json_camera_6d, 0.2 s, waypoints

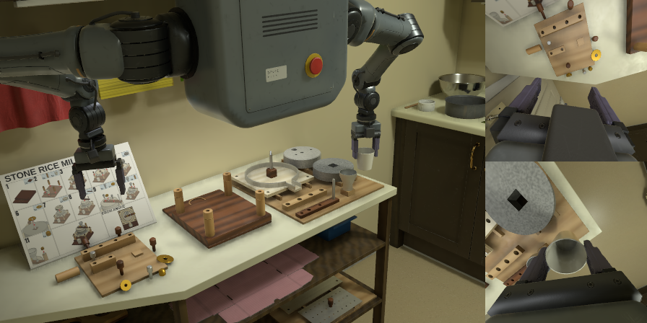R 455 -29 1691, 7 92 38, 99 -11 8, 67. L -375 79 1219, 7 92 38, 99 -11 8, 94. Base. Camera 776, -6 -93 -37
{"right": {"position": [0.455, -0.029, 1.691], "rotation": [-0.116, -0.370, 0.922, 0.991, -0.109, 0.081], "gripper": 0.067}, "left": {"position": [-0.375, 0.079, 1.219], "rotation": [-0.117, -0.368, 0.922, 0.991, -0.108, 0.083], "gripper": 0.094}, "base": [0.000, 0.000, 0.000]}

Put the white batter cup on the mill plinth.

{"right": {"position": [0.454, -0.036, 1.688], "rotation": [-0.116, -0.365, 0.924, 0.991, -0.101, 0.084], "gripper": 0.062}, "left": {"position": [-0.375, 0.079, 1.219], "rotation": [-0.117, -0.368, 0.923, 0.991, -0.107, 0.084], "gripper": 0.094}, "base": [0.000, 0.000, 0.000]}
